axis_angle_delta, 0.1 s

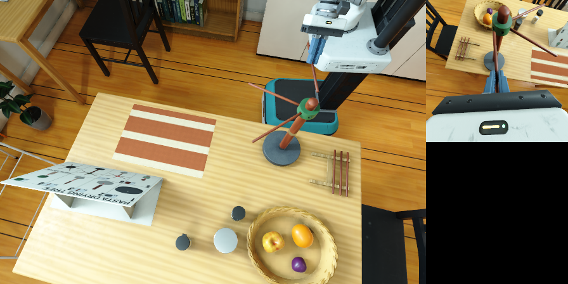R 285 403 1121, 9 61 -79, 99 6 16, 7. Base. Camera 552 942 1719, 4 -38 -93, -100 -6 -2

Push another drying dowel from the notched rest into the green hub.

position: 2.2 0.6 -1.6; rotation: -0.10 -0.78 -0.62 0.3; gripper: 0.0
